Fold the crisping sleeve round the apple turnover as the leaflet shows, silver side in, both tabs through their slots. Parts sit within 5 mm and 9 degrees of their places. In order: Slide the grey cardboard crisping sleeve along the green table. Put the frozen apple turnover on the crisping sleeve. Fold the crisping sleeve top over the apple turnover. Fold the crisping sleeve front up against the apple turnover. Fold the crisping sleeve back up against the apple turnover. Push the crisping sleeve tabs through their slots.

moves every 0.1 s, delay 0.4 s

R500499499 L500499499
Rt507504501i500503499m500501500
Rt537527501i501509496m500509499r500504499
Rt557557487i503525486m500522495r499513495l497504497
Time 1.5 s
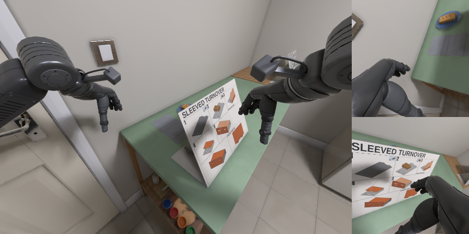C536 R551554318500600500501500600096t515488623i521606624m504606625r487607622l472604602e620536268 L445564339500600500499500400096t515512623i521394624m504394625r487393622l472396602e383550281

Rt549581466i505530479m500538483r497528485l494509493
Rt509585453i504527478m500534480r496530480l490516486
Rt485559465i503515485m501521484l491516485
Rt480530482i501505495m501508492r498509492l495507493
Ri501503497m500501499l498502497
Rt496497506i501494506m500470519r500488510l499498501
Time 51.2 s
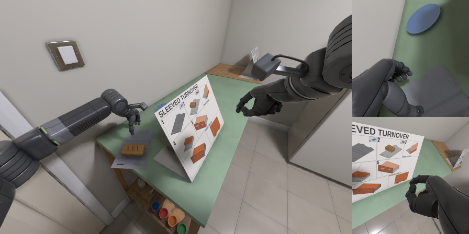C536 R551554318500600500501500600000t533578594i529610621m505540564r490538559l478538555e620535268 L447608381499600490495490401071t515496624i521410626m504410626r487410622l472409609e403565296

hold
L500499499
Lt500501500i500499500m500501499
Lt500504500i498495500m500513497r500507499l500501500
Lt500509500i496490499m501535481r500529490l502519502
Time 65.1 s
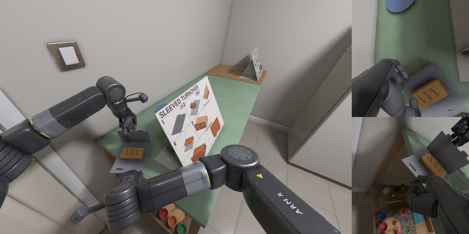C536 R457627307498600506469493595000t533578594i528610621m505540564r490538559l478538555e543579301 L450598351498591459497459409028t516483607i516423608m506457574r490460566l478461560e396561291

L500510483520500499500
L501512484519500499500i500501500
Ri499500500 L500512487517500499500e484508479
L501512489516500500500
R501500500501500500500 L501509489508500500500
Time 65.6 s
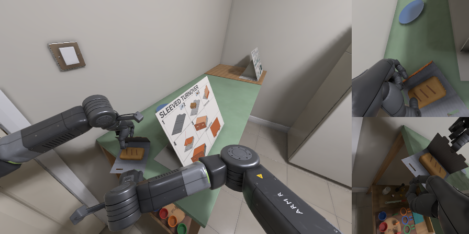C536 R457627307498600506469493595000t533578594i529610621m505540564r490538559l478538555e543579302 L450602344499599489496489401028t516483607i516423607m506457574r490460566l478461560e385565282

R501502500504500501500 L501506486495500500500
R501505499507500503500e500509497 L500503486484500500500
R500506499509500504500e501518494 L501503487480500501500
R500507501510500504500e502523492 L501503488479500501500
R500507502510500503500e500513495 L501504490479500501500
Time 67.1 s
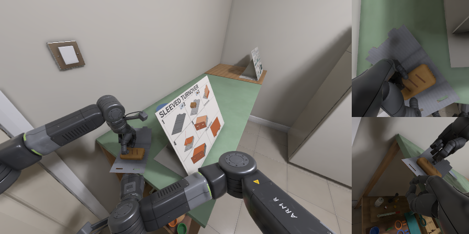C536 R457631308492597524470474592000t533578594i528610621m505540564r490538559l478538555e543585299 L450611341498587451497451413027t516483607i516424607m506457574r490460566l478461560e394566289

R501496498495500498500 L500513501504500500500
L500507491508500500500
R501499499501500500500 L500502485510500500500i500499501
R500502500505500502500 L500500483512500500500
R500506501509500503500e501509497 L501500486511500500500i500499500
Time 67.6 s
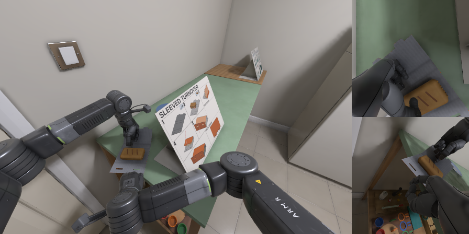C536 R457629307496599513469486594000t533578594i528610621m505540564r490538559l478538555e543585300 L450614352498585447497447415027t516483607i516424607m506457574r490460566l478461560e402566295

R500509502512500504500e499502499 L501501491510500499500
R501509502511500504500e497491503 L501501497507500499500
Re497487504
R501501500502500501500
hold
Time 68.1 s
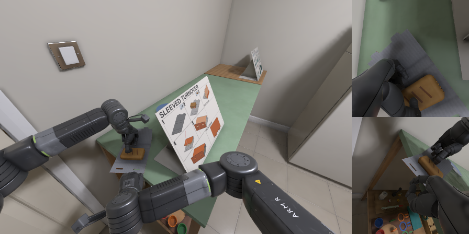C536 R457630308495598517469482594000t533578594i528610621m505540564r490538559l478538555e543585299 L450617347498592462497462408028t516483607i516423608m506457574r490460566l478461560e393569289

hold
hold
hold
L502498498
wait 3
R500493497495501498500e500502500 L501482501499500501500
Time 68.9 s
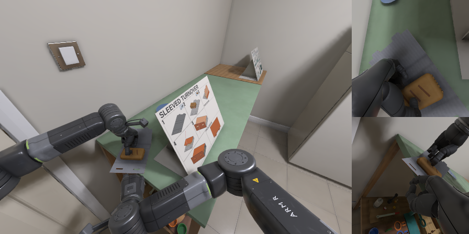C536 R457632309492596526470472591000t533578594i528610621m505540564r490538559l478538555e543583300 L450617347499595467496467406028t516483607i516423608m506457574r490460566l478461560e391569287

R500489496490501497500e499501500 L501466505497500501500e506482509
R500488496488501497500 L503457518493500501500
R502491498491500497500 L504461529487500500500
R502493499493500497500 L506465534484500500500
R502494499494500498500 L505469533485500501500
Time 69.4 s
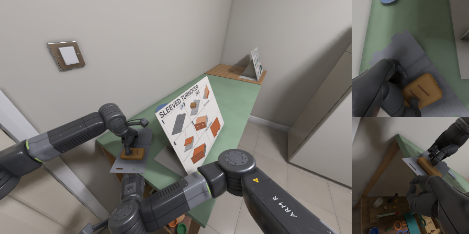C536 R457632308493597524470474592000t533578594i528610621m505540564r490538559l478538555e543583300 L450616346498594467496467406028t516483607i516423608m506457574r490460566l478461560e391569287

R501495498495500499500 L504476524489500501500
L502485513
R500498499 L500495503498500500500
hold
hold
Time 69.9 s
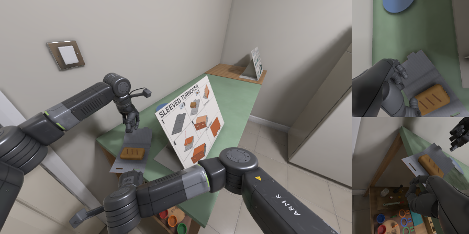C536 R457628307497600509470491595000t533578594i528610621m505540564r490538559l478538555e542581300 L452597359498586448497448414028t516483607i516423608m506457574r490460566l478461560e408557299

hold
hold
Lt500500501i500500502m500500501
Lt501504507i500494509m500498507r500500502
Lt501512515i501479515m499489532r500500523l502504510
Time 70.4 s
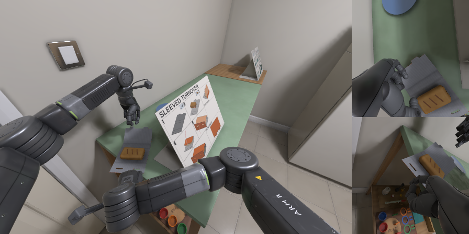C536 R457627306498600507470493595000t533578594i528610621m505540564r490538559l478538555e542581301 L452594362498583444496444418028t516483607i516423608m506457574r490460566l478461560e415554302

Lt500521515i503472512m498460547r497476549l500493535
Lt496523508i504479505m498448539r495444550l495462547
Lt498516502i504495502m499456517r498442529l490435529
Lt500507499i502502501m500478502r501463506l493449508
Lt501502499i501501500m500487499r502486499l499474495
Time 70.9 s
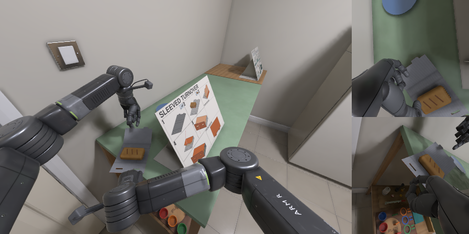C536 R457627306498600507470493595000t533578594i528610621m505540564r490538559l478538555e542581301 L452594362498583444497444417058t517496622i517401623m505444609r489458594l480465575e415554302

Lt500501500r501491499l501490495
Li500499500
Lr500496499
hold
hold
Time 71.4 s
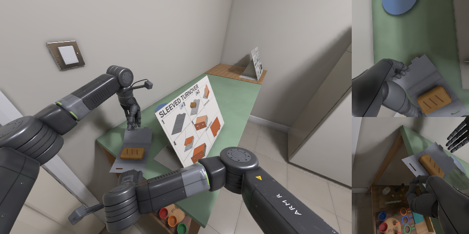C536 R457627306498600507470493595000t533578594i528610621m505540564r490538559l478538555e542581300 L452594362498583444497444417096t516511623i521395624m504396625r488399622l472400605e415554302

L502504511t500494501i500502500m500503500r500501500l499502501
R501499499499500499500 L502510522501501500500t500491501i500507501m500508500r500507500l500505503
L503514523500501500500t500492501i500508501m500511500r500512500
L502514516499500501500t500494500i500507500m500506500r500505500
L501514506498500501500t500496501i500502501m500501501r500505500
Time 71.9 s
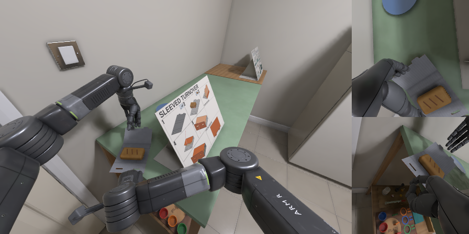C536 R457627306498600507470493595000t533578594i528610621m505540564r490538559l478538555e542581301 L452594362498583444497444417096t515512623i521394624m504394625r488393621l473399604e415554302

L500512497498500500500t500486501i500507501m500503500r500502500
L499505485497500500500t500499500i500502500m500502500
L499498477496500500500t500503499
L500497474495500500500
L500499476495500500500e483502495
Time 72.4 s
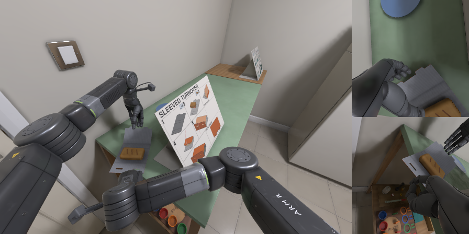C536 R457627306499600506470494595000t533578594i528610621m505540564r490538559l478538555e542581300 L453601370497581442496442419082t515500625i521403626m504403625r488404622l473404607e427555305

L501503481495500501500t500501500
L501507484495500501500
L501510487
L500511489
L500509492
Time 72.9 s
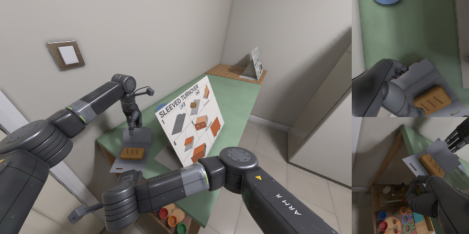C536 R457627306499600506470494595000t533578594i528610621m505540564r490538559l478538555e542581301 L452602360497577436496436423080t515501624i521406625m504405625r488405622l473404606e419558303

L501507493
L500503493503500500500
L500499492506500499500i501501500
L500495490510500499500m500501500
Ri501501500 L500494487512500500500
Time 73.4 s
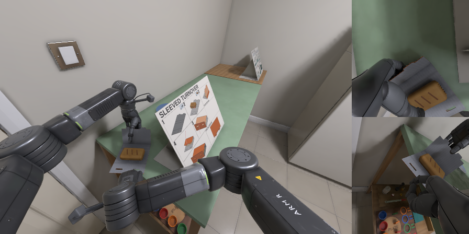C536 R457627306499600506470494595000t533578594i528609621m505540564r490538559l478538555e542581301 L452607355496575434497434425080t515501624i521405625m504405625r488405622l473404606e414561301

L501494485514500500500
Ri500502500 L501495484515500499500
L500497484515500499500
Ri499503499 L500498485514500499500
L501499489509500500500
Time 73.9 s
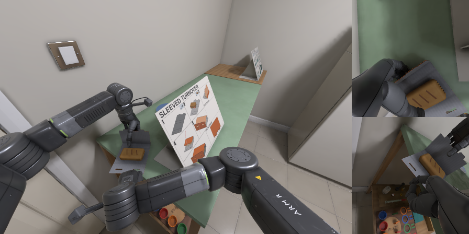C536 R457627306499600506470494595000t533578594i529609622m505540564r490538559l478538555e542581301 L452607351497584445496445416081t515501624i521405625m504405625r488405622l473404606e405563297

L501499495503500500500i499502501m500502501
Li499503501m500503501
Ri499503498
L501499499
Lm500502500
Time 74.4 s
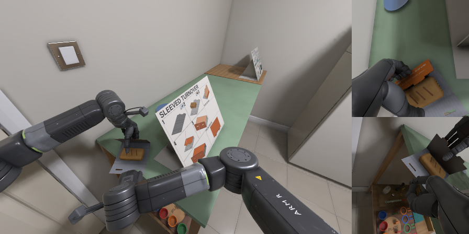C536 R457627307499600506470494595000t533578594i529610622m505540564r490538559l478538555e542581301 L452606346498594465496465407081t515501624i522404625m504404625r488405622l473404606e393565289

Ri500501499 Li500502500
hold
Lm500502499
Ri499500500
L501499495503500500500
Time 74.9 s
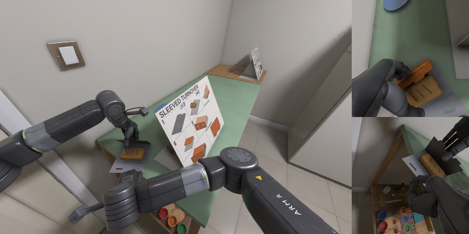C536 R457627307499600506470494595000t533578594i529611621m505540564r490538559l478538555e542581301 L452606346498593464496464407080t515501624i521406626m504406626r488405622l473404606e393565289

L501500491507500500500
R501500499502500501500 L500501488510500500500
R501501499504500502500 L500501487511500499500
R501503500506500502500i500500501 L500502487510500499500m500500501e485501486
R500504501507501502500 L500502487508500500500
R500505500506500502500i501501500e500508497 L500503488506500500500i501500499
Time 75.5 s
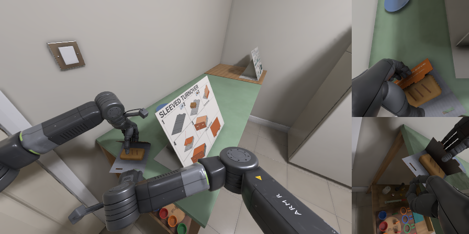C536 R457627307499600506470494595000t533578594i528609621m505540564r490538559l478538555e542581301 L452607345498595470495470405079t515501624i521406626m504407625r488405622l473404606e390565286

R500503500505500502500e501511496 L501503490505500499500i501500500
R501502499504500502500i501502499 L501502493503500500500
L501501495i500499500
Lm500501499
hold
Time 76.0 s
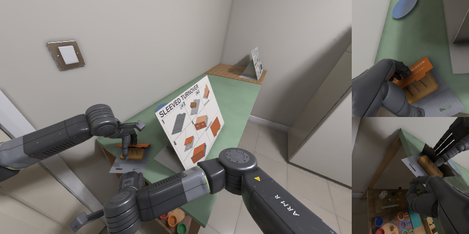C536 R457629307496599515470484594000t533578594i528609622m505540564r490538559l478538555e542583300 L451608340499599484495484401080t515501624i521407625m504406626r488405622l473404606e385566281

hold
Ri499501499 L501497503492500500500t500498500i500503500m500503500r500502500l500499500
R500498499499501500500 L501495508484501501500t500492500i500509500m500508500r500507500l500504502
R500497499498501499500 L502494512480501501500t500487500i500513500m500513500r500512500l500509503
R500496498496501499500i500501500 L502495512479500501500t500488500i500513500m500512500r500512500l500511502
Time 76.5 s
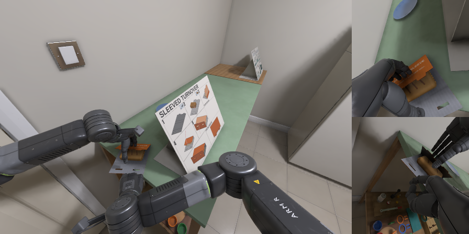C536 R457630307494598518471481594000t533578594i529610621m505540564r490538559l478538555e543585300 L451609338499599486495486401080t515501624i521406625m504405625r488405622l473404606e383566280

R501495497494500498500 L502496511479500501500t500489500i500511500m500512500r500512500l500512501
R501494497493500498500 L502497512479500501500t500496500i500505500m500505500r500505500l500508499
R501493497494500498500i500499500 L502499513480500501500t500497500i500504500m500505500r500505500l500502499
R501494497495500498500 L501501514481500502500t500497500m500503500l500502500
L501502513485500501500
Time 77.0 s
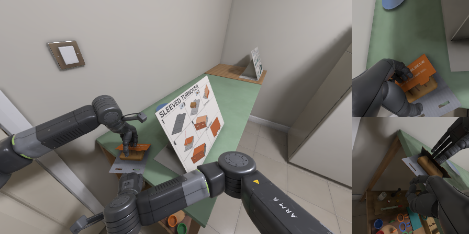C536 R457629307495599516471484594000t533578594i529610621m505540564r490538559l478538555e542585299 L451607342498593463495463407057t515489624i521418625m504416625r488416622l473413610e391565287

L501503511490500501500t500496500i500502500
L501505508495500501500t501488498i499506499m500503499
L501505508t501481496i499510498m500505499
L501506507t500503501i500496501m500500501
L501506507i500492502
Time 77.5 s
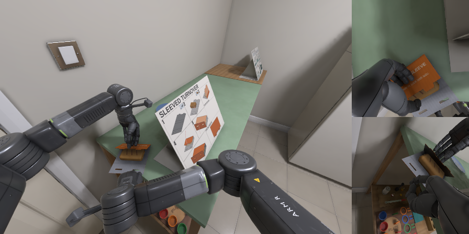C536 R457627305498600506471493595000t533578594i529610621m505540564r490538559l478538555e541583300 L452607347496575434496434425042t515482624i521426625m504425625r488424622l473422609e406563297

L501505505t499511502m500496501
L501504504501500500500i500495500m500499500
L501503504505500500500
L501504504509500500500i501496500
L501504505513500499500
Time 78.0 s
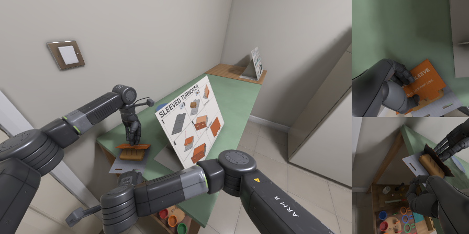C536 R457627305499600507471493595000t533578594i529610621m505540564r490538559l478538555e541583300 L452610351496572431496431428034t515477624i521429625m504427625r488425622l473423609e412563300

L501504505513500499500e485501493
L501503504510500499500
L501502502507500500500i499502500
hold
Li500502500
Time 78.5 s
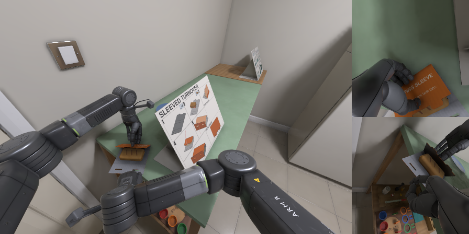C536 R457627305498600506471493595000t533578594i529610621m505540564r490538559l478538555e541583300 L452612354496579439496439421041t515481625i521424625m504426625r488425622l473423609e410565299

Li500501500
L501499499
hold
L501499498t500506499i500495500m500495500r500495500l500495500
L501498497501500500500t500512499i500490500m500490500r500490500l500491500
L501498496t500513499
L501498496502500500500t501511500i500492500l500496500
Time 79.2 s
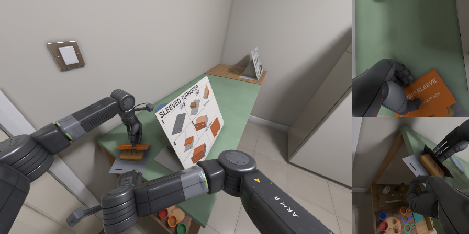C536 R457627306498600506471493595000t533578594i529610621m505540564r490538559l478538555e542583300 L452614356497585447495447415040t515481625i521425625m504426625r488425622l473423609e406565297

L500498496i500493500m500497500
L500498495m500497500
L500498495501500500500t500501500i500494500m500499500
L501499496t500499500
L501499497t499498500m500501500
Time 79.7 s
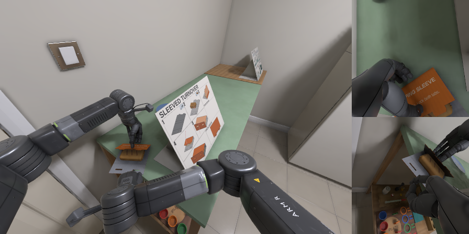C536 R457627306498600507471493595000t533578594i529610621m505540564r490538559l478538555e542583300 L452614356497586449495449414062t515495624i521418625m504416625r488415622l473413610e405565297

Lt499497500
Lt499496501i501498500
Lt500496501i501499500
Lt500496500
Lt500497500i501500500
L500500498
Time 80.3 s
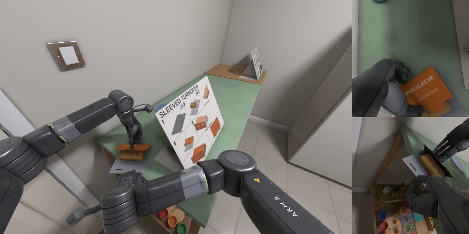C536 R457627306498600506471493595000t533578594i529610621m505540564r490538559l478538555e542583300 L452613354497587450495450414065t515495624i521413625m504415625r488415622l473413610e403565296

L500500496501500500500
L500500494502500500500i500501500
L500500494
L501500495501500500500i499501500
L501498496
L501497496t500501500
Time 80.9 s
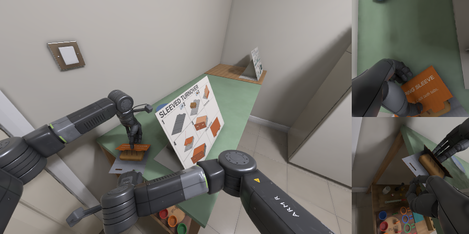C536 R457627306498600506471493595000t533578594i529610621m505540564r490538559l478538555e541583300 L452613354497587450495450413061t515490625i522414625m504415625r488415622l473413610e403565295

L501494497i500501500
L501492497499500500500
Ri500501500 L501491497t500502500
L501492496499500501500i500502500
L501493495t500501500m500502500
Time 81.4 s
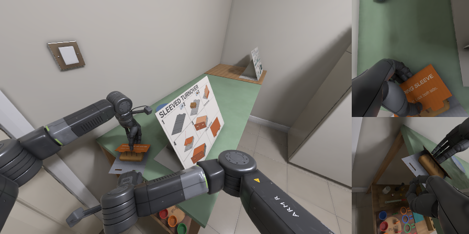C536 R457627305498600506471493595000t533578594i529609621m505540564r490538559l478538555e542583300 L452613352497588452495452413060t515490625i521414625m504415625r488415622l473413610e401565294

Ri499503499 L500494493
L500494492
Ri499505499 L500495491500500500500i500503500m500503500
Ri499505498 L501496491501500500500t500497500m500502500r500505500l500504500
R501498501499501500500 L500498490502500500500t501493500i500505500m500503500
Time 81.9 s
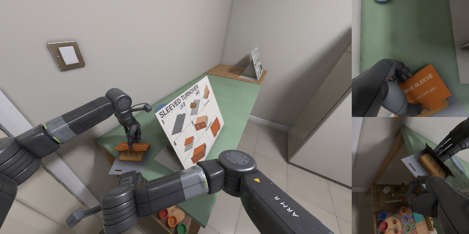C536 R457627305499600507471493595000t533578594i529607622m505540564r490538559l478538555e542583300 L452610351497587451495451413062t515491625i521414625m504414625r488415622l473413610e401564294

Ri499504498 L500499490503500500500
Ri499505498 L500500491503500500500t500494499i500505500m500504499r500496500l500498500
R501499500 L501500493t500505500i500499500m500502500l500496500
hold
Ri499504498
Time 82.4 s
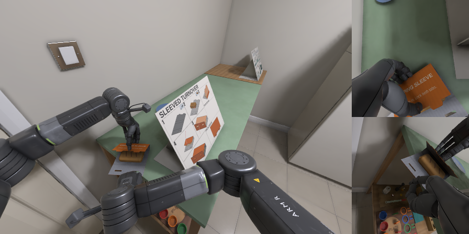C536 R457627305499600506470494595000t533578594i529608622m505540564r490538559l478538555e541583300 L452608348497588453495453412059t515488625i521414625m504414625r488419622l473417610e398564293

hold
hold
Lm500502500
L501501500498500500500i500498501
L501501502496500500500m500503500
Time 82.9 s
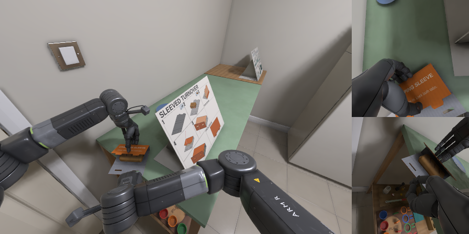C536 R457627305499600506471494595000t533578594i529610622m505540564r490538559l478538555e541583300 L452608346497590456495456410059t515490625i521416625m504414625r488415622l473413610e396564291

L501501504495500500500t500497500i500502500m500501500r500506500l500504499
Ri500504498 L501502506494500500500t500486499i500508500m500504500l500506500
L501503507494500501500t501473496i500514499m500507499
L502503508494500501500t502466491i499520497m500511498l500501500
L502503508494500501500t502473491i499519496m500513498r500503500l500502500
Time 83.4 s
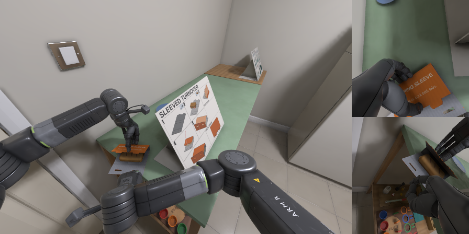C536 R457627305499600506471494595000t533578594i528610621m505540564r490538559l478538555e541583300 L452608347497589454495454411061t515491625i521416626m504414625r488415622l473413610e396564292

Ri499503499 L501502509495500500500t499518504i500495501m500502501
L501502510496500500500t498527507i501488502l500502500
L501501507i501486502
R501499499i500500501 L501501503
Li500500499
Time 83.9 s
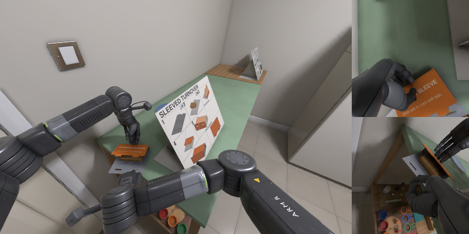C536 R457627305499600506471494595000t533578594i529612620m505540564r490538559l478538555e541583300 L452609350497584446495446416010t517456617i520434624m504426624r488421622l473419609e402564295

Ri500497501 Li500503499
Ri500498500 Li500503500
Ri500498500 L501500498501500500500t500503500i500499500m500498500r500498500l500498500
L502503498504500500500
L502504494507500500500t500502500m500498500
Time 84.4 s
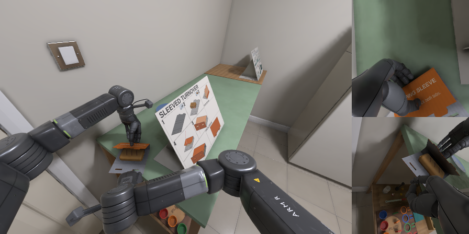C536 R457627305499600506471494596000t533578594i528614620m505540564r490538559l478538555e541583300 L452610353497582443495443418044t515482624i521421626m504424625r488423622l473421609e406564297

L501502488511500500500
L500500483513500499500
L500500481513500499500
L500501484512500499500
L501502489510500500500
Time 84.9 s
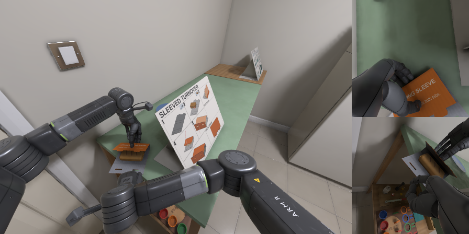C536 R457627305499600506471494596000t533578594i528610621m505540564r490538559l478538555e541583300 L452611352497587450495450414048t515485624i521422625m504422625r488421622l472419610e402565295

L501502494507500500500i500501501
Ri500501500
Li500502500m501502500
Ri500501500 L500499499500500500500
hold
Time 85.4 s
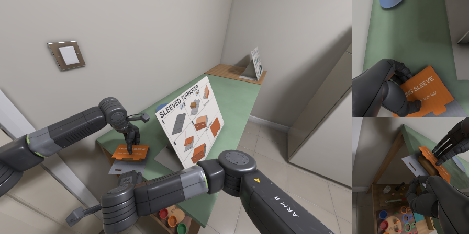C536 R457627305499600506471494596000t533578594i529609621m505540564r490538559l478538555e542583300 L452612347498594467495467406049t515485624i521421625m504421625r488421622l472419610e393567288

Li500502500
L501499496502500500500
R501499500501500500500 L501500495505500500500
R501503500506500502500 L501500495m499502500
R500508501511500504500i500502499
R500511501514500505500e501511496
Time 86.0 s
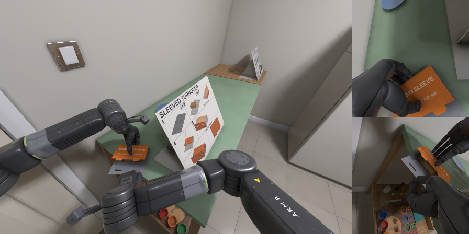C536 R457627305499600506471494596000t533578594i529609622m505540564r490538559l478538555e542583300 L452613346498595469494468405048t515485624i521421625m505421625r488421622l472419610e391567287

R500511502515500505500e496498500
R499508502516501505500e487475506
R498503503515501505500e478457509
R498495503511500504500i499501499e482465505 Lm500501499
R500489502506500502500e492480503
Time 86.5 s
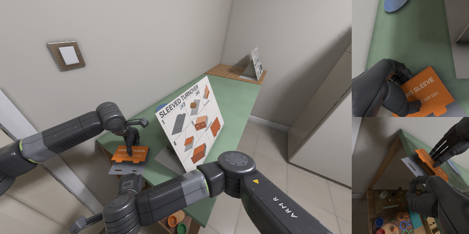C536 R456630307494598520471479593000t533578594i529610622m505540564r490538559l478538555e542585299 L452613345498596473494473404048t515485624i521422626m504422625r488421622l472419610e390568286

R501485502e501492502 Li499502499
R502485503e505498502 Lm501501500
R501483505498500499500i500501500e509502502 Lm501500500
R501483506496500499500e511506501 Li500501500
R502484506491501497500e513508501
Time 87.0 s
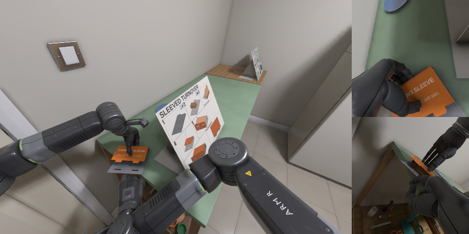C536 R456630309488592538474460588000t533578594i529609621m505540564r490538559l478538555e536572302 L452613345498596473494473404048t515485624i521422626m504422625r488421622l472419610e390568286

R503486506487500496500i500502499e512509500 Li500500501
R502490504489500497500e509507500
R501495502 Li501500500m499500500
hold
Lm499500501
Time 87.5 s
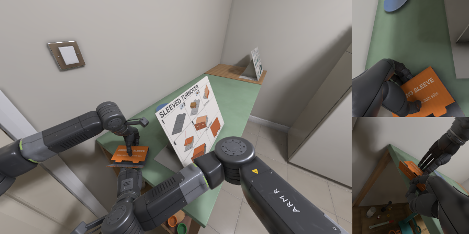C536 R456623311490594533473466590000t533578594i528609621m505540564r490538559l478538555e540573302 L452613345498596473494472404048t515485624i520423625m505422625r488421622l472419610e390568286

hold
R501497501497500499500
R501494503491501497500 Lt501499501m501500500
R501491506485501495500i500501500 L501500499
R501489507482501495500 Lt501500500
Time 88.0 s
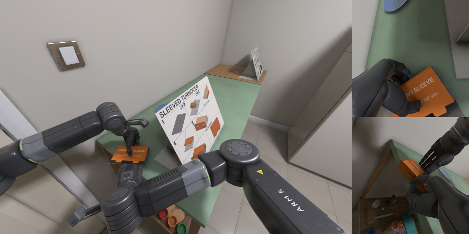C536 R456621312493597524472475593000t533578594i529610621m505540564r490538559l478538555e542575302 L452613345498596473494473404048t515485624i521422625m503421625r488421622l472419610e390568286

R502491506485500496500 Lt500500499
R502494503491500498500
hold
Li499501500m500501499
hold
